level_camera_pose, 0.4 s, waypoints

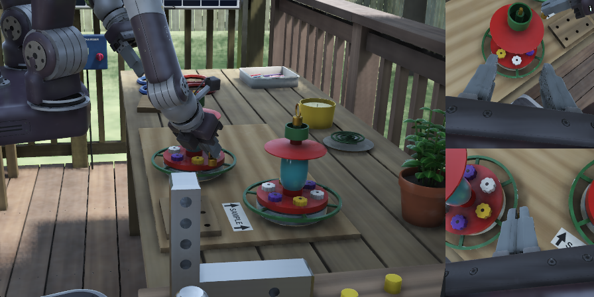R -10 442 1211, 38 73 57, 84 -1 -55, 3. L -165 306 1392, 58 72 -38, -54 0 -84, 59. Camera 557, 1 34 94, 100 -2 0
R497610553538573557584499445003 L459576598558572462446500416059

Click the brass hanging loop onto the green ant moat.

R495581572505572569600500493000
